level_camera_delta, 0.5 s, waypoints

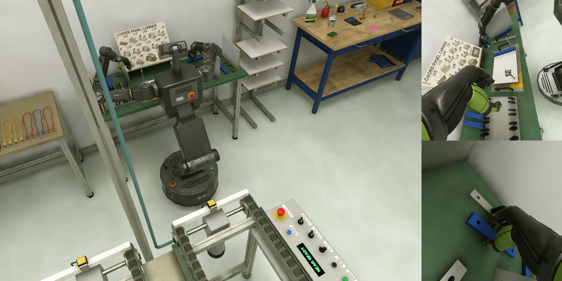R -180 1576 2501, 18 98 11, -49 -1 87, 29, tips 15 25 125, 21 70 126, 4 67 126, -12 67 122, -28 69 109. L -624 1275 1889, 0 100 0, -62 0 -79, 50, tips 15 -14 124, 21 -79 125, 4 -79 125, -12 -80 122, -28 -82 109. Base. Camera 2442, -1 73 68, 100 1 0

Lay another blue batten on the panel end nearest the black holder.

R501502499500498499480t506545478i499477491m500484493r501490498l500495500 L500500499501500500499t500500500m500501500r500500500l500500500 B500500500
